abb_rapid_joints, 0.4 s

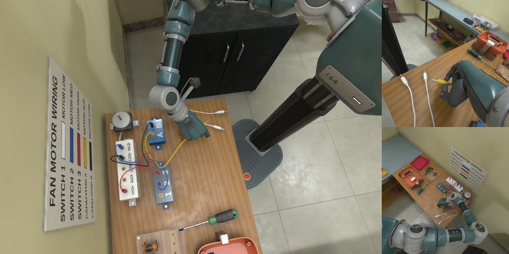R joints 42 64 -74 100 109 -62 -63, 337 -192 71, -34 1 -94, 3 100 0, 1, tips 17 35 106, 18 57 108, 6 45 63, -10 42 56, -22 41 51. Torso joints 824. Base. Camera 578 -34 865, -25 -22 -94, -77 64 6
MoveAbsJ [41.8,64.1,-73.9,100.5,109.3,-62.5,-62.9], vmax, fine, tool0;
g_MoveTo 0.8;
Set_thumb [17.4,34.9,106.3];
Set_index [18.4,56.8,108.1];
Set_middle [6.4,44.8,62.6];
Set_ring [-10.2,42.3,55.7];
Set_little [-21.8,41.4,51.1];
Set_torso [824.0];
Set_base [0.0,0.0,0.0];

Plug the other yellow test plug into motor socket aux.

MoveAbsJ [46.5,77.0,-70.0,118.7,103.9,-51.5,-57.2], vmax, fine, tool0;
g_MoveTo 0.0;
Set_thumb [18.0,40.4,103.8];
Set_index [19.2,51.0,105.4];
Set_middle [6.4,44.6,62.7];
Set_ring [-10.1,43.6,55.1];
Set_little [-21.3,41.3,51.2];
